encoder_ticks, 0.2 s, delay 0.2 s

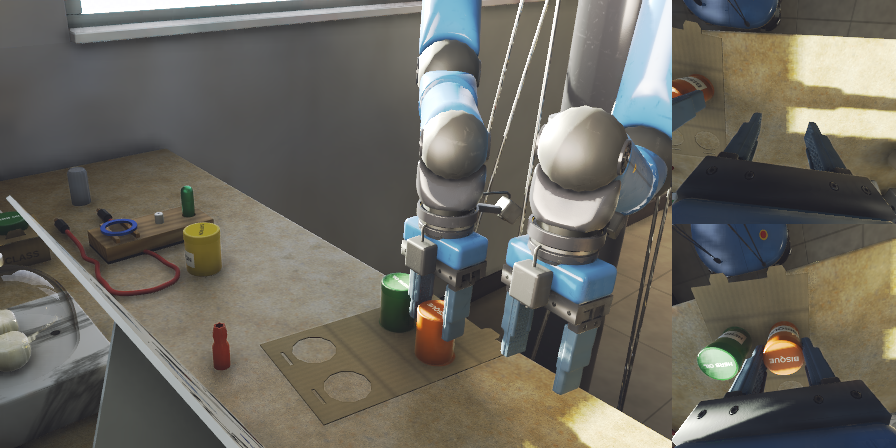R joints -47 34 60 0 -94 48, 458 191 57, 0 0 -100, 2 100 0, 49. L joints 19 10 105 0 -112 -24, 470 352 97, 5 1 -100, 9 100 2, 61. Torso joints 821. Base. Camera 961 672 499, -53 -74 -42, -82 58 2
1511,2440,2728,2045,975,2595,49,2269,2161,3240,2050,774,1772,61,821,0,0,2048

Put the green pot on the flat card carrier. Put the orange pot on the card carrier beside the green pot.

1511,2439,2727,2045,977,2597,61,2268,2161,3240,2050,773,1772,61,821,0,0,2048
